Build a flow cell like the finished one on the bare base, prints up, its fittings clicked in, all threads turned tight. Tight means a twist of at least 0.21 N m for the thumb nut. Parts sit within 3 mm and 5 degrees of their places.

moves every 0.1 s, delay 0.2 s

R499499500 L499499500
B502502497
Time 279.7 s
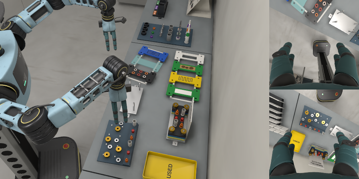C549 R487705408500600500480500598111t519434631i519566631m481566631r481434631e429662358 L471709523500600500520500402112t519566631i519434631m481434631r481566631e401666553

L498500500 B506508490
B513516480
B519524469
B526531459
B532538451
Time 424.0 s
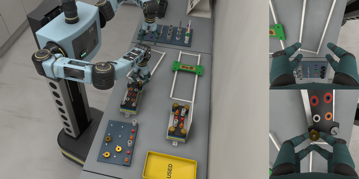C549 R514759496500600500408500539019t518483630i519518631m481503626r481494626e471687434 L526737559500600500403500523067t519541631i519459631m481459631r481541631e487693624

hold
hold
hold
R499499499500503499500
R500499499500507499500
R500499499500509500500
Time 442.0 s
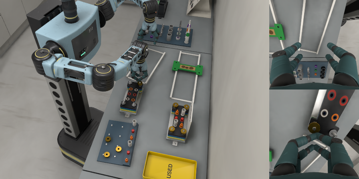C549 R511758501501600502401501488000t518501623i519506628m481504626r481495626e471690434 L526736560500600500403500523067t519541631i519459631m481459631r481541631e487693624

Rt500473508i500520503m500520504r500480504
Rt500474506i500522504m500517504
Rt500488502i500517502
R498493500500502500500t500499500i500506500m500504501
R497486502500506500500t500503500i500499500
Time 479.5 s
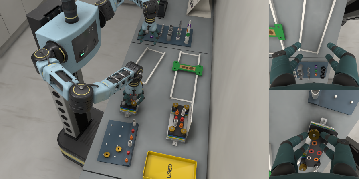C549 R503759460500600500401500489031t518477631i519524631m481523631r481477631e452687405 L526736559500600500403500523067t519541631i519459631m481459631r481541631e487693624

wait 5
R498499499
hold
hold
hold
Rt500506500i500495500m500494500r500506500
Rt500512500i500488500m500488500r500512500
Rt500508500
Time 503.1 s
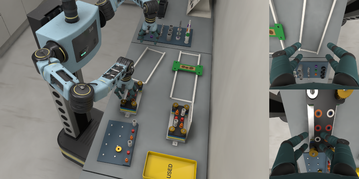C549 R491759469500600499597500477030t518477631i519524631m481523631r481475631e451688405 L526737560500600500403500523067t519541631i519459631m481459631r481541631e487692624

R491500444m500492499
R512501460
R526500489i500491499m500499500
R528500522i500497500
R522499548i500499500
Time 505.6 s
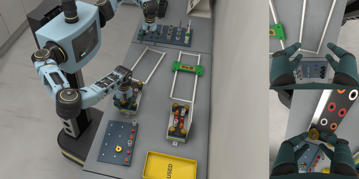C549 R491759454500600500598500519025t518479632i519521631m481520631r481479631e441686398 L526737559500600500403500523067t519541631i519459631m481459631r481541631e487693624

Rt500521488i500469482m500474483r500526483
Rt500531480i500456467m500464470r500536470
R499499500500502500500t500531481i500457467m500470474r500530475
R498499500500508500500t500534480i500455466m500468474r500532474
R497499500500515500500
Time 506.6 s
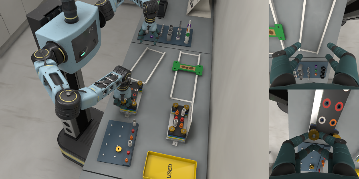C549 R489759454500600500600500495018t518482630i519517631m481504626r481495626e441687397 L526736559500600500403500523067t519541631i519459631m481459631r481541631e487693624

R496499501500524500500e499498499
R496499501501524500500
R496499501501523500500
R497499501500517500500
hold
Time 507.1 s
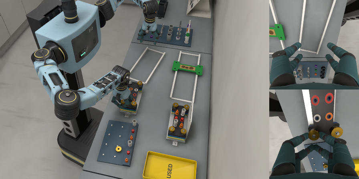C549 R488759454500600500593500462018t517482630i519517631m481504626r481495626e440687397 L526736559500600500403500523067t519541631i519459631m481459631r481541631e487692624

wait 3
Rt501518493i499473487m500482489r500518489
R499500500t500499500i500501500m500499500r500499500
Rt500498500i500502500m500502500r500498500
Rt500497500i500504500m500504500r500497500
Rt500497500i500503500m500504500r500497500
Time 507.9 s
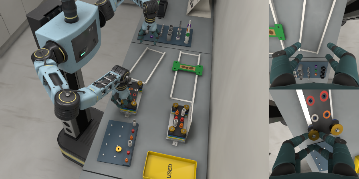C549 R488759454500600499588500453020t517481630i519518631m481505627r481494626e440687397 L526736559500600500403500523067t519541631i519459631m481459631r481541631e487692624

R499498499
R499490499500503500500m500506501r500494501
R498481499500506500500t501500500i500501500m500509503r500491503
R498477497500511500500i500501500m500510503r500490503
R498479494500515500500t502498501i500503500m500511503r500490503
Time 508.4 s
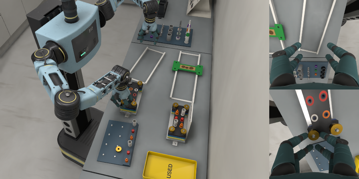C549 R488759454500600500587500451028t517477631i519522631m481511627r481489627e440687397 L526737559500600500403500523067t519541631i519459631m481459631r481541631e487692624

R497486487501518500500i500503500m500508502r500492502
R496492481500520500500t501498500m500506501
R495497474500522500500
R495500470500523500500r500498500e477497490
R495502467500524500500
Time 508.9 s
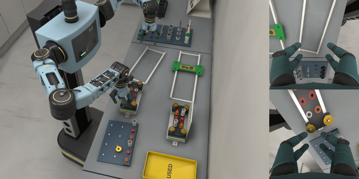C549 R487751451500600500575500434033t519475631i519525631m481524631r481476631e436684395 L526737559500600500403500523067t519541631i519459631m481459631r481541631e487692624

R495502466500525500500
R495502466500525500500
R495502466500525500500
R495502467499524500500
R495502467499524500500
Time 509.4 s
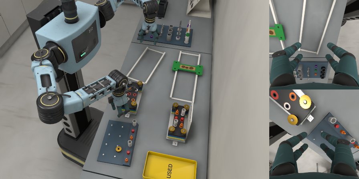C549 R486752437500600501548500412034t519475631i519525631m481525631r481475631e426684391 L526736559500600500403500523067t519541631i519459631m481459631r481541631e487693624

R495502467499524500500
R495502466500525500500
R495502466500525500500
R495501466500525500500
R494501467500524500500
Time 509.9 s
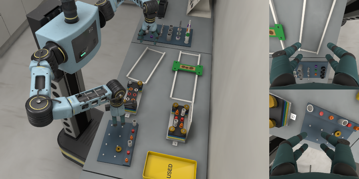C549 R484753423500600500514500401034t519475631i519525631m481525631r481475631e417685388 L526736559500600500403500523067t519541631i519459631m481459631r481541631e487693624

R495501467500524500500e486498499
R495502467499524500500
R495502468499524500500
R495503472499522500500
R496505478500519500500
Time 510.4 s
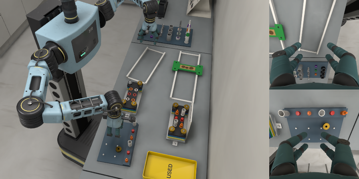C549 R482754409500600501479501402034t519475631i519525631m481525631r481475631e410686388 L526736559500600500403500523067t519541631i519459631m481459631r481541631e487692624

R497509485500517500500
R498513491500515500500
R499514496499512500500
R499513499499509500500
hold
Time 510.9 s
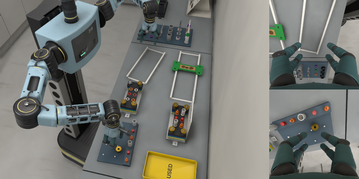C549 R481757400500600501452501412034t519475631i519525631m481525631r481475631e407687388 L526736559500600500403500523067t519541631i519459631m481459631r481541631e487692624

hold
hold
R499500501
hold
hold
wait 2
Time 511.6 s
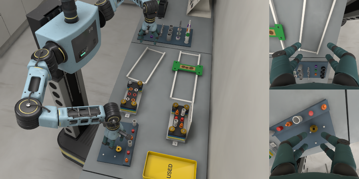C549 R481760400500600500445500417034t519475631i519525631m481525631r481475631e407688388 L526736559500600500403500523067t519541631i519459631m481459631r481541631e487692624

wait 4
R499509501
R499520501
R499530501
R499532501
R499527501
R499520501
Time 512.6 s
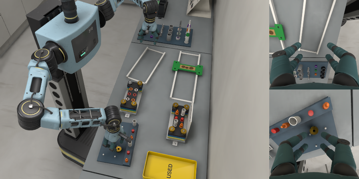C549 R481767400500600500445500417034t519475631i519525631m481525631r481475631e408689388 L526736559500600500403500523067t519541631i519459631m481459631r481541631e487692624

R499511500
hold
hold
Rt500505500i500494500m500495500r500505500
Rt500502500i500498500m500498500r500501500
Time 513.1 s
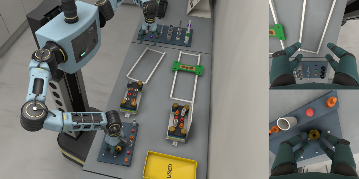C549 R481774400500600500445500417034t519475631i519525631m481525631r481475631e410692388 L526736559500600500403500523067t519541631i519459631m481459631r481541631e487692624

Rt500504499i500493498m500493498r500507498
Rt500504500i500495500m500496500r500504500
hold
Rt500499501i500502501m500497501r500503501
Rt500498500m500496501r500503501
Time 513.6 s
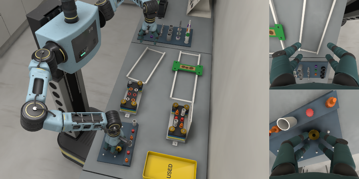C549 R481774400500600500445500417024t519480631i519520631m481519630r481480630e410692388 L526736559500600500403500523067t519541631i519459631m481459631r481541631e487692624

Rr500504501
Rt500503499i500495499m500498499r500502499
Rt500507498i500489497m500494497r500506497
Rt500504500i500494500m500499500r500502500
Rt500501500i500497499m500498500r500502500
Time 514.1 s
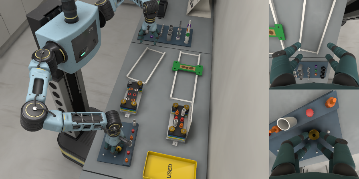C549 R481774400500600500445500417024t519480631i519520631m481515631r481484631e410692388 L526736559500600500403500523067t519541631i519459631m481459631r481541631e487692624

Rt500504499i500492498m500494499r500506499
Ri500492497m500494498r500506498
Rt500506498i500491497m500494498r500506498
Ri500491497
hold
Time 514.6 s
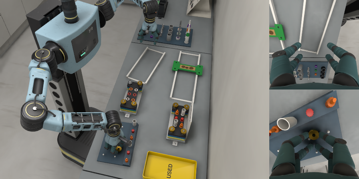C549 R481774400500600500445500417022t519480631i519518631m481509629r481491629e410692388 L526736559500600500403500523067t519541631i519459631m481459631r481541631e487692624

hold
R499491502500496500500e501495500
R499483503500491500500e498492499 Le501501499
R500476507500484500500e497489499
R501475511500480500500
R502475516500477500500
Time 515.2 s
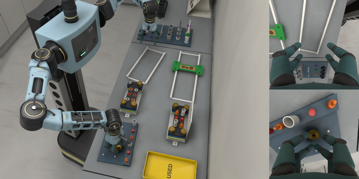C549 R481770400500600500450500413021t519481631i519518631m481507628r481493628e410691388 L526736559500600500403500523067t519541631i519459631m481459631r481541631e487692624

R503478521500476500500
R505481526501475500500
R505485529500475500500
R506487532500475500500
R506489534500476500500
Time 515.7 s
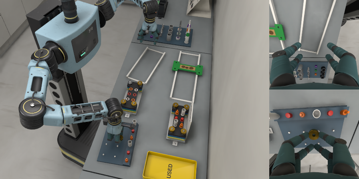C549 R483761408500600500481500402021t519481631i519518631m481507628r481493628e410688388 L526736559500600500403500523067t519541631i519459631m481459631r481541631e487693624

R507490536501476500500
R507492537501476500500e522495504
R507492538500476500500
R506492538500476500500
R506492538500476500500
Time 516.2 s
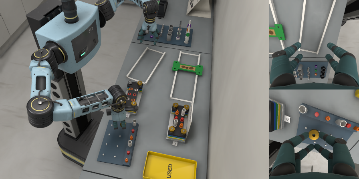C549 R486757423500600500517500401021t519481631i519518631m481507628r481493628e418687389 L526736559500600500403500523067t519541631i519459631m481459631r481541631e487693624

R507492538501476500500
R507493538501475500500
R507492538501475500500
R506492538500476499500e529494513
R506492538500476499500
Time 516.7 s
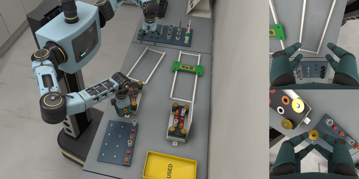C549 R489754439500600500551500414021t519481631i519518631m481507628r481493628e429685392 L526736559500600500403500523067t519541631i519459631m481459631r481541631e487693624

R506492537500476499500
R506492537501475500500
R507492537501476500500
R507492537501476500500
R507492538500476500500
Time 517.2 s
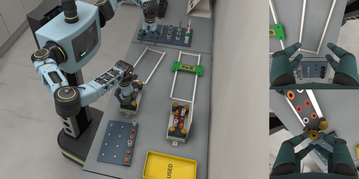C549 R492751455500600500578500437021t519481631i519518631m481507628r481493628e441683397 L526737559500600500403500523067t519541631i519459631m481459631r481541631e487693624

R506492538500475500500
R506492538500476500500
R506493537501476500500e524496524
R506492537501476499500
R506492537501475499500
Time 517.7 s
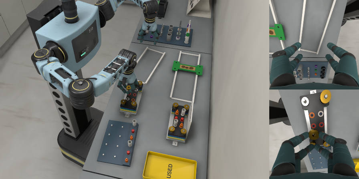C549 R496748471500600499595500468021t519481631i519518631m481507628r481493628e453683407 L526737559500600500403500523067t519541631i519459631m481459631r481541631e487693624

R506493536500476499500
R506496533500476500500
R505500527501478500500
R503505520501481500500
R501511512501483499500
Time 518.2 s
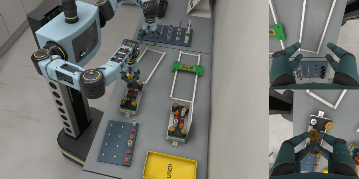C549 R499745486500600499600500503021t519481631i519518631m481507628r481493628e462681418 L526737559500600500403500523067t519541631i519459631m481459631r481541631e487693624

R499517506500485499500
R499517502500488499500
R499515500500491500500
R499509499
hold
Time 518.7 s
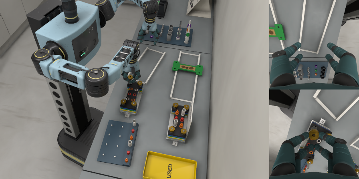C549 R500751490500600500597500525021t519481631i519518631m481507628r481493628e465685423 L526736559500600500403500523067t519541631i519459631m481459631r481541631e487693624

R498501500
hold
hold
hold
hold
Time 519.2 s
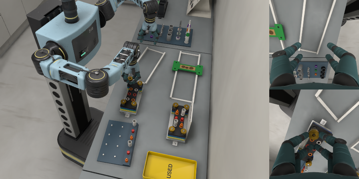C549 R500753490500600500596500528021t519481631i519518631m481507628r481493628e466686423 L526737559500600500403500523067t519541631i519459631m481459631r481541631e487693624

hold
R498499499
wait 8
R499501499
R500503500
R500505500
R499507500
R499509499e500501500
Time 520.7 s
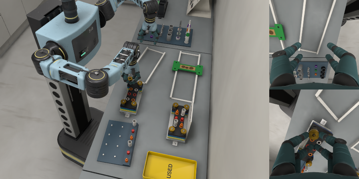C549 R500753490500600500596500528021t519481631i519518631m481507628r481493628e465686423 L526737559500600500403500523067t519541631i519459631m481459631r481541631e487693624

R498511499500501500500
R498508499500507500500
R497505499500514500500
R496502499500520499500
R495500499500522499500
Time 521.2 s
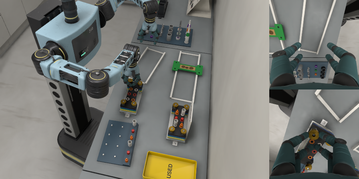C549 R500757490500600500596500527021t519481631i519518631m481507628r481493628e466687423 L526737559500600500403500523067t519541631i519459631m481459631r481541631e487693624

R495500499500522500500
R495501499500522500500
R495501500500522500500
R495501500500521500500
R496501500500515500500
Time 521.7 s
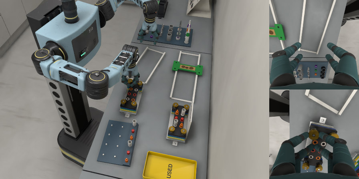C549 R498757490500600500600500497021t519480631i519518631m481507628r481493628e465688422 L526737559500600500403500523067t519541631i519459631m481459631r481541631e487693624

hold
R498501499500503500500
hold
hold
R499499499
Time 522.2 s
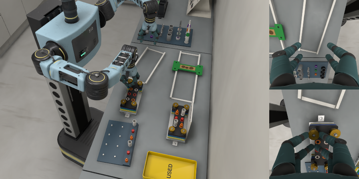C549 R497757490500600500597500477021t519481630i519518631m481507628r481493628e465688422 L526737559500600500403500523067t519541631i519459631m481459631r481541631e487693624

hold
hold
R499500500
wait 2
R499499499
hold
Rt500505499
Rt500503500i500496499m500499500r500501500
Rt500500499i500501500m500501500r500499500
Rt500498500i500503500m500503500r500497500
Rt500496500i500504500m500505500r500495500
Rt500496500i500504500
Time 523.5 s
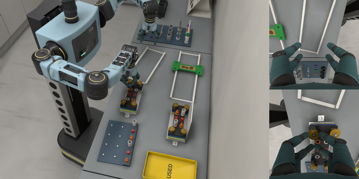C549 R497757490500600500597500477023t519480631i519519631m481507629r481492629e465688422 L526737559500600500403500523067t519541631i519459631m481459631r481541631e487693624

R498500500m500506501r500494501
Rt500501500m500510502r500491502
Rm500510502r500491502
R495500495t500501500r500492501
R489501486m500504501r500495501
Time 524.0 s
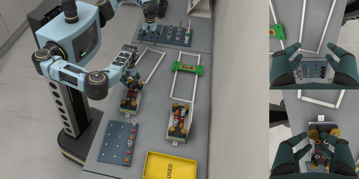C549 R497757490500600500597500477031t519475631i519523631m481515629r481485629e465688422 L526737559500600500403500523067t519541631i519459631m481459631r481541631e487693624

R494501480
R507501480m500502500
R518500498
R521500525
R518500549
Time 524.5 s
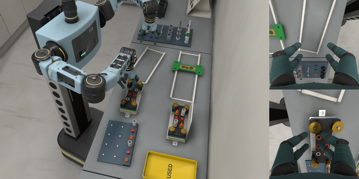C549 R496758485500600500597500477031t519476631i519523631m481522631r481477631e462688418 L526736559500600500403500523067t519541631i519459631m481459631r481541631e487693624

R516499562e526503556
R505500556t501509499
R485500541
R473501509t500501500r500509499
R470500474r500503499
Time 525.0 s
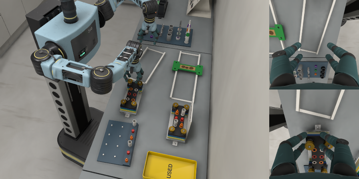C549 R503757501499600500597501477031t519476631i519523631m481522630r481469632e470690434 L525736559500600500403500523067t519541631i519459631m481459631r481541631e487692624

R476499448
R480499436m500499500e473493445
R493500445m500491499
R513500461
R525499492i500492498m500498500
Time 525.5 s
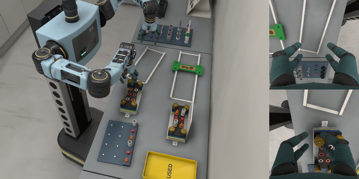C549 R494758494501600501597499478035t519477631i519529632m481527631r481477631e466689423 L526737559500600500403500523067t519541631i519459631m481459631r481541631e487692624

R527499525i500497499
R521500550i500499500
R517500562e526505556
R506500556t501509499i500503501e519502546
R485499540t500503500m500501500e509499524
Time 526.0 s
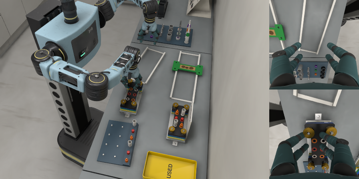C549 R500758491499600500597501478036t518469632i519521630m481523631r481477631e466689424 L525736559500600500403500523067t519541631i519459631m481459631r481541631e487693624

R473501509r500509499e498497494
R470499474r500503500
R476499448
R480500437
R493500445m500491499
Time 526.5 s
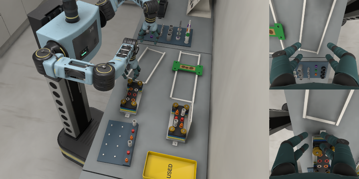C549 R497758503500600500597500477030t518477631i519524631m481525631r481477631e470689432 L526737560500600500403500523067t519541631i519459631m481459631r481541631e487693624

R513501461i500495499m500496499
R525500492i500492499
R527500525i500497500e519500531
R521500550i500499500
R517499562
